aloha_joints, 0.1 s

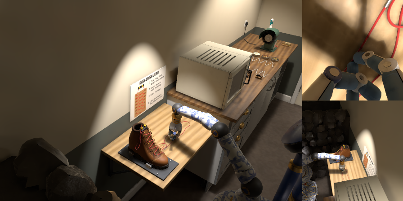R joints 23 46 5 56 -4 79 -8, 609 -212 821, -1 -1 -100, 98 -19 -1, 16, tips 0 27 100, 9 5 147, -8 5 146. Torso joints 329. Base. Camera 121 1125 2038, 38 -75 -54, -87 -48 5
[0.404, 0.795, 0.084, 0.971, -0.072, 1.384, -0.143, 0.11, 0.000, 0.027, 0.100, 0.009, 0.005, 0.147, -0.008, 0.005, 0.146, 0.329, 0.000, 0.000, 0.000]

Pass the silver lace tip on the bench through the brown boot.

[0.404, 0.795, 0.084, 0.978, -0.072, 1.377, -0.142, 0.11, 0.000, 0.027, 0.098, 0.009, 0.005, 0.147, -0.008, 0.005, 0.146, 0.329, 0.000, 0.000, 0.000]
